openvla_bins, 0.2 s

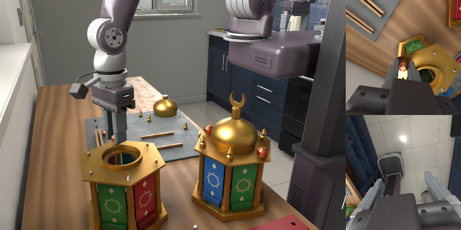R 506 -350 1178, 0 92 39, 92 -15 36, 94. L -131 47 645, 0 92 39, 73 27 -63, 23. Base. Camera 464, 0 -92 -39

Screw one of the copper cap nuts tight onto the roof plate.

128 128 128 128 128 128 255 128 126 127 128 116 122 103 128 128 128
